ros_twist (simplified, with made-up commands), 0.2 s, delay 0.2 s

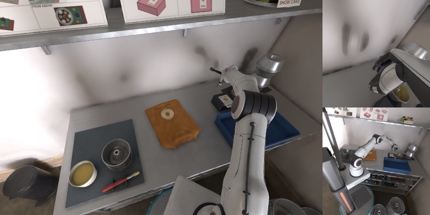R 962 124 974, 27 10 -96, 94 -24 24, 47, tips 21 32 177, 33 100 178, 9 101 178, -14 57 94, -30 55 84. Base. Head 26 50. Camera 12 191 1646, 58 28 -77, 44 -90 0

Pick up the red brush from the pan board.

twist: {linear: {x: -0.076, y: 0.161, z: -0.004}, angular: {x: 0.01, y: -0.15, z: 0.45}}
gripper: {position: 0.047}
thumb: {thumb_x: 0.000, thumb_y: 0.000, thumb_z: 0.000}
index: {index_x: 0.000, index_y: 0.000, index_z: 0.000}
middle: {middle_x: 0.000, middle_y: 0.000, middle_z: 0.000}
ring: {ring_x: 0.000, ring_y: 0.000, ring_z: 0.000}
little: {little_x: 0.000, little_y: 0.000, little_z: 0.000}
cmd_vel: {linear: {x: 0.000, y: 0.000}, angular: {z: 0.00}}
head: {pan: 0.00, tilt: 0.00}
